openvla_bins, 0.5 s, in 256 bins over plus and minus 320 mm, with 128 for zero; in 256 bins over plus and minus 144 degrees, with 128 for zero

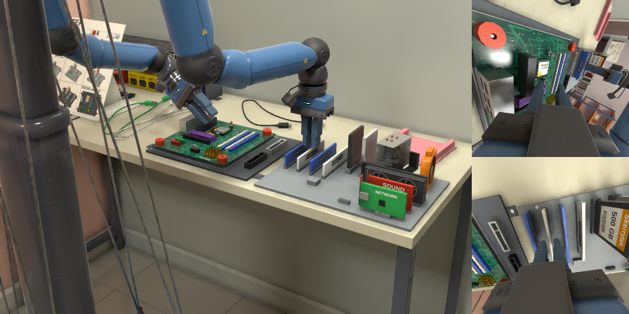R 189 -40 1522, 3 91 42, 82 22 -53, 15. L -75 -114 1692, 66 73 -16, 48 -58 -66, 26. Base. Camera 1489, -3 -91 -42

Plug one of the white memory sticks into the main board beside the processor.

128 136 132 128 128 128 40 128 128 128 128 128 128 72 128 128 128
